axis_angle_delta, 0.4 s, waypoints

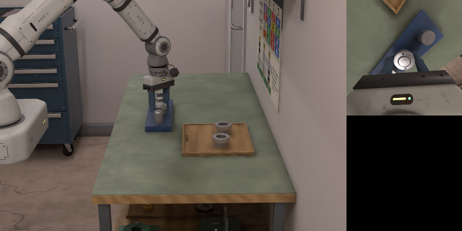R 523 362 53, 0 0 -100, -69 -72 0, 55. Base. Camera 623 -1590 703, -2 94 -33, 100 2 -2

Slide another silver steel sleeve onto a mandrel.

position: 0.1 0.1 -0.9; rotation: 0.56 -0.82 -0.04 0.2; gripper: 7.0
base: 0.0 0.0 0.0
